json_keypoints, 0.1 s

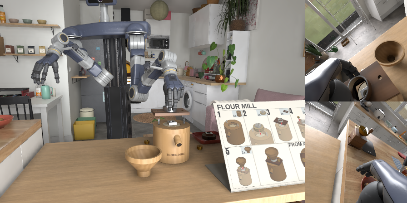R 442 -154 326, 5 0 -100, 100 1 5, 96, tips 15 -12 123, 21 106 124, 4 106 125, -13 107 122, -28 104 102. L 440 412 229, 0 -1 -100, -92 -38 1, 52, tips 16 -13 125, 24 -80 125, 7 -81 125, -10 -43 56, -22 -42 51. Base. Camera 1319 508 401, -97 -19 -17, -19 98 0
{"right": {"points": [435.4, -153.9, 445.8, 383.8, -154.9, 323.0, 499.6, -153.7, 329.0], "thumb": [14.9, -12.0, 123.1], "index": [21.1, 105.6, 124.2], "middle": [3.9, 106.3, 125.3], "ring": [-12.5, 106.7, 121.6], "little": [-28.2, 104.4, 102.2]}, "left": {"points": [440.9, 413.0, 348.9, 406.9, 397.8, 229.2, 473.9, 425.4, 228.6], "thumb": [15.5, -12.6, 124.5], "index": [24.2, -79.6, 125.4], "middle": [6.6, -80.5, 125.3], "ring": [-10.1, -43.2, 55.7], "little": [-21.9, -41.9, 50.8]}, "base": [0.0, 0.0, 0.000]}

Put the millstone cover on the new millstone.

{"right": {"points": [435.6, -153.8, 445.6, 383.8, -155.1, 322.8, 499.6, -153.9, 328.7]}, "left": {"points": [438.6, 421.0, 333.7, 411.4, 409.0, 213.9, 464.9, 431.0, 213.5], "thumb": [17.6, -42.8, 118.5], "index": [22.7, -63.7, 123.5], "middle": [5.9, -67.1, 122.2], "ring": [-10.4, -42.6, 56.0], "little": [-21.5, -41.9, 50.8]}, "base": [0.0, -0.1, 0.000]}
